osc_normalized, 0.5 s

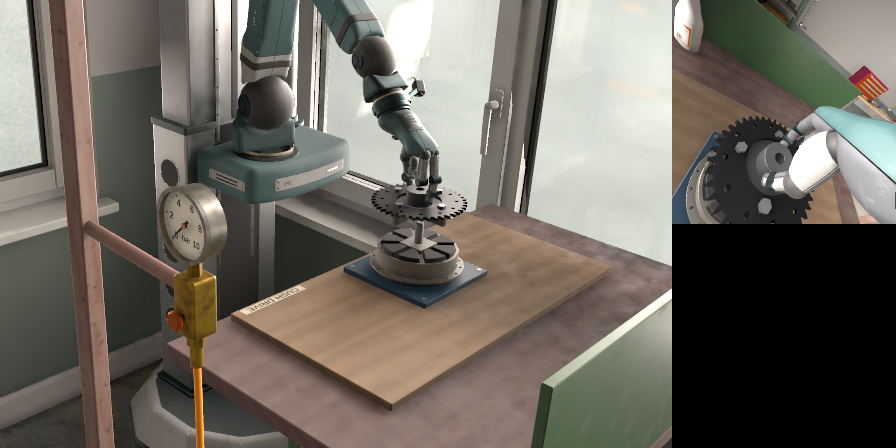R 535 -95 171, 5 6 -100, 95 -32 3, 24, tips 16 20 124, 18 72 126, 7 46 63. Base. Camera 1346 -1220 705, -61 69 -40, 74 68 4

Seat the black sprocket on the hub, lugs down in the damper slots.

[0.001, 0.006, -0.007, 0.005, -0.001, 0.001, 0.81, 0.006, 0.004, 0.001, 0.000, 0.000, 0.000, 0.000, 0.000, 0.000, 0.000, 0.000, 0.000]
